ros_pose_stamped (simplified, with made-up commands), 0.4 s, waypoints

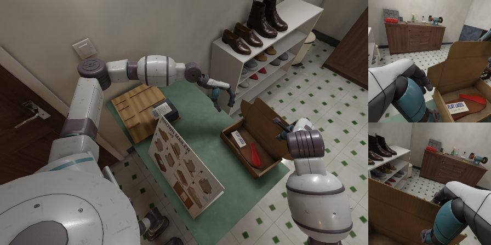R 819 -64 1031, 8 26 -96, 99 -11 5, 42, tips 21 27 153, 30 90 154, 6 89 154. L 766 234 969, -15 -61 -78, -98 21 3, 49, tips 22 -21 153, 30 -89 154, 6 -91 154. Base. Camera 306 -97 1735, 26 44 -86, 79 -61 -7
right_pose: {position: {x: 0.8191, y: -0.0643, z: 1.0312}, orientation: {x: -0.735, y: -0.664, z: -0.120, w: 0.071}}
right_gripper: {position: 0.0423}
right_thumb: {thumb_x: 0.0214, thumb_y: 0.0269, thumb_z: 0.1531}
right_index: {index_x: 0.0300, index_y: 0.0898, index_z: 0.1543}
right_middle: {middle_x: 0.0058, middle_y: 0.0894, middle_z: 0.1544}
left_pose: {position: {x: 0.7665, y: 0.2338, z: 0.9691}, orientation: {x: 0.596, y: -0.732, z: 0.197, w: 0.266}}
left_gripper: {position: 0.0486}
left_thumb: {thumb_x: 0.0215, thumb_y: -0.0214, thumb_z: 0.1529}
left_index: {index_x: 0.0297, index_y: -0.0892, index_z: 0.1542}
left_middle: {middle_x: 0.0062, middle_y: -0.0914, middle_z: 0.1539}
base: {forward: 0.0000, left: 0.0000, turn_left: 0.000}

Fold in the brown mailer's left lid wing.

right_pose: {position: {x: 0.8236, y: -0.0332, z: 1.0276}, orientation: {x: -0.738, y: -0.664, z: -0.104, w: 0.056}}
right_gripper: {position: 0.0361}
right_thumb: {thumb_x: 0.0214, thumb_y: 0.0306, thumb_z: 0.1526}
right_index: {index_x: 0.0300, index_y: 0.0873, index_z: 0.1538}
right_middle: {middle_x: 0.0058, middle_y: 0.0880, middle_z: 0.1539}
left_pose: {position: {x: 0.8247, y: 0.2348, z: 0.9743}, orientation: {x: 0.593, y: -0.724, z: 0.210, w: 0.282}}
left_gripper: {position: 0.0500}
left_thumb: {thumb_x: 0.0215, thumb_y: -0.0229, thumb_z: 0.1535}
left_index: {index_x: 0.0298, index_y: -0.0928, index_z: 0.1542}
left_middle: {middle_x: 0.0052, middle_y: -0.0932, middle_z: 0.1544}
base: {forward: 0.0000, left: -0.0001, turn_left: 0.000}
